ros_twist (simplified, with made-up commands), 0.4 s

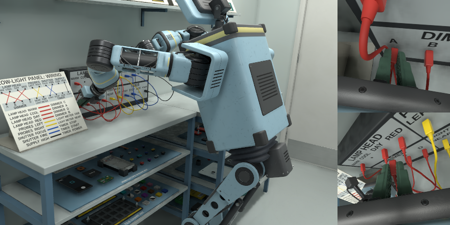R 603 105 1080, 69 42 -59, 0 -82 -58, 11. L 658 276 934, 74 17 -65, -1 -97 -25, 11. Base. Camera -548 1260 1338, 55 -79 -27, -81 -58 5

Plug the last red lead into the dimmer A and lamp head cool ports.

right_twist: {linear: {x: 0.000, y: 0.000, z: 0.000}, angular: {x: 0.00, y: 0.00, z: 0.00}}
right_gripper: {position: 0.000}
left_twist: {linear: {x: 0.025, y: 0.000, z: 0.000}, angular: {x: 0.00, y: 0.00, z: 0.00}}
left_gripper: {position: 0.000}
cmd_vel: {linear: {x: 0.000, y: 0.000}, angular: {z: 0.000}}
